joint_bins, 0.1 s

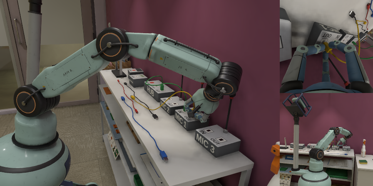R joints 32 41 60 43 91 -128, 543 -168 76, 9 66 -74, 1 75 67, 17, tips 0 -13 143, 17 6 145, -17 7 145. Torso joints 156. Base. Camera 113 -781 424, 29 89 -35, 95 -31 0

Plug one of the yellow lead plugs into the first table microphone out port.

128 128 128 128 128 128 44 128 126 129 128 128 128 128 128 128 128 128 128 128
